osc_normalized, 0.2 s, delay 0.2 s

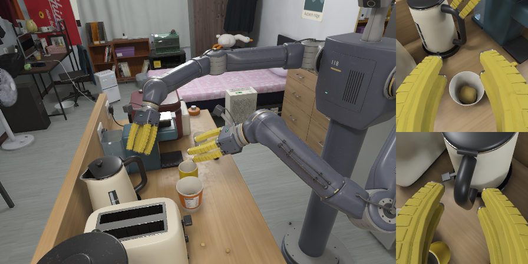R 895 -159 211, 50 45 -74, 41 -87 -25, 47. L 733 0 266, 66 -60 -46, -67 -74 1, 47. Camera 975 605 723, -33 -79 -52, -91 41 -5

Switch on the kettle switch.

[0.000, 0.000, 0.000, 0.000, 0.000, 0.000, 0.16, 0.000, 0.000, 0.000, 0.000, 0.000, 0.000, 0.16]
